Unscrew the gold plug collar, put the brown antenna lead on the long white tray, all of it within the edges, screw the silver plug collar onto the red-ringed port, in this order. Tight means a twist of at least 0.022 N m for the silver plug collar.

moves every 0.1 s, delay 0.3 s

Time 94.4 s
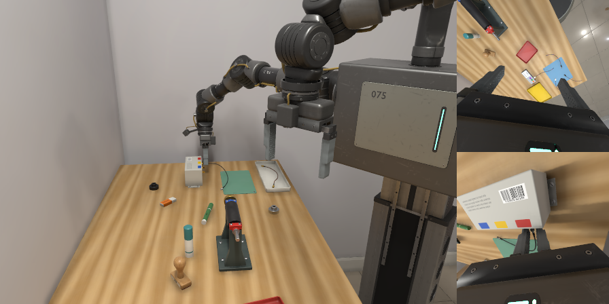C521 R476650599502596474492526596019e520543584 L532566401500600500571500429110e595482383

R498500502546500504494
R498500502540500503500
R499500501525500502500
R500500500501500500496
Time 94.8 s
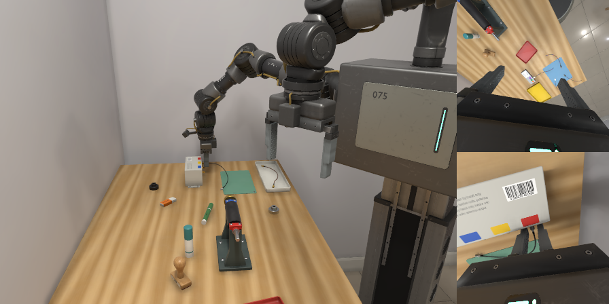C521 R477649600498597522492478597019e520536583 L533566401500600500571500429110e595482383

R502500501478500498500e524490515
R502501499462500497497
R502501498455500497500
R502501498455499496500e512510508
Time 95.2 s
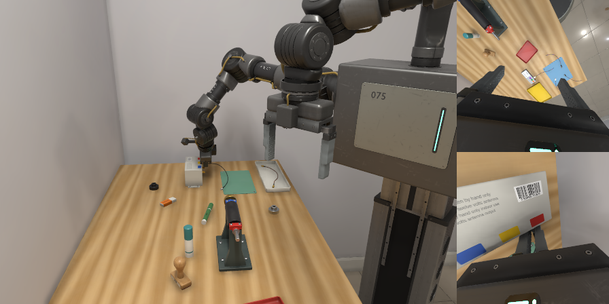C521 R476649600496587550493450586008e515538580 L532566401500600500571500429110e595482383

R501501498457499496500
R501501498463500497497
R501500499474500498512
R501500500497500500500
